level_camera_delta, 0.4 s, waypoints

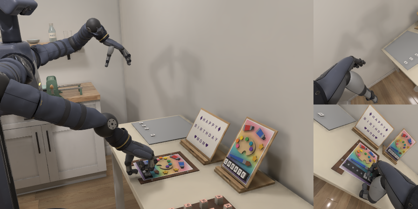R -67 488 825, 0 100 0, 94 0 33, 12, tips 17 28 106, 17 66 107, 7 44 74, -10 40 66, -21 39 60. L -209 215 1455, 0 100 0, -95 0 -30, 96, tips 15 12 123, 21 -106 124, 4 -106 125, -13 -107 122, -28 -104 102. Camera 495, -1 29 96, 100 4 0

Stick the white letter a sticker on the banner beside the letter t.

R498485531500500500496t499499500i500500500m499500500r500500500l500500500 L500500500
